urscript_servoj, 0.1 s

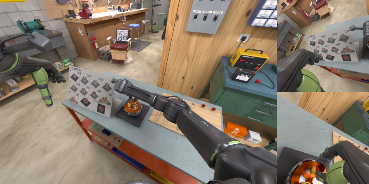R joints 64 6 -67 60 21 -101 101, 611 -104 113, 0 0 -100, 54 -84 0, 15, tips 16 33 124, 25 63 126, 7 64 126, -10 42 56, -22 42 51. L joints 103 53 -66 122 81 -101 65, 424 194 426, 0 -1 -100, -100 0 0, 96, tips 15 12 123, 21 -106 124, 4 -106 125, -13 -107 122, -28 -104 102. Torso joints 462. Base. Camera 107 -17 657, 72 -17 -68, -22 -97 0
servoj([1.1147, 0.0998, -1.1694, 1.0440, 0.3703, -1.7643, 1.7669]) # right
rq_move(215) # right
set_thumb([0.016, 0.033, 0.124]) # right
set_index([0.025, 0.063, 0.126]) # right
set_middle([0.007, 0.064, 0.126]) # right
set_ring([-0.010, 0.042, 0.056]) # right
set_little([-0.022, 0.042, 0.051]) # right
servoj([1.8026, 0.9239, -1.1449, 2.1313, 1.4088, -1.7707, 1.1408]) # left
rq_move(0) # left
set_thumb([0.015, 0.012, 0.123]) # left
set_index([0.021, -0.106, 0.124]) # left
set_middle([0.004, -0.106, 0.125]) # left
set_ring([-0.013, -0.107, 0.122]) # left
set_little([-0.028, -0.104, 0.102]) # left
set_torso([0.462])
set_base([0.000, 0.000, 0.0000])

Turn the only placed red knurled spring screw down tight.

servoj([1.0937, 0.2648, -1.2224, 1.2874, 0.4231, -1.5765, 1.4946]) # right
rq_move(197) # right
set_thumb([0.015, 0.029, 0.124]) # right
set_index([0.025, 0.066, 0.126]) # right
set_middle([0.007, 0.068, 0.126]) # right
set_little([-0.021, 0.041, 0.051]) # right
servoj([1.8019, 0.9235, -1.1455, 2.1306, 1.4080, -1.7703, 1.1405]) # left
set_base([0.000, 0.000, 0.0002])
